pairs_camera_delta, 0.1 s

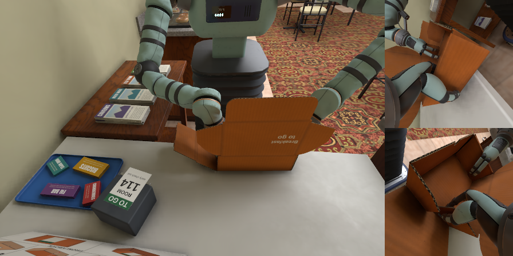R 90 91 675, -25 80 54, 97 25 8, 18, tips 12 35 104, 17 46 105, 4 85 106. L 307 86 662, 6 94 32, 100 -6 -4, 27, tips 14 -22 104, 18 -61 105, 4 -61 104. Base. Camera 1324, -6 -75 -66

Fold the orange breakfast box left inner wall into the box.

R: position x=-3 y=+8 z=+7 rotation rx=+0.8 ry=-1.5 rz=+1.3 grip=-15 thumb thumb_x=+0 thumb_y=+16 thumb_z=-7 index index_x=+0 index_y=-9 index_z=-4 middle middle_x=+3 middle_y=+7 middle_z=+0 | L: position x=+3 y=+1 z=-1 rotation rx=-0.4 ry=-0.4 rz=+0.8 grip=-17 thumb thumb_x=+0 thumb_y=-4 thumb_z=-1 index index_x=-1 index_y=+7 index_z=-1 middle middle_x=+0 middle_y=+4 middle_z=+0 | base forward=+0 left=+0 turn_left=+0.0
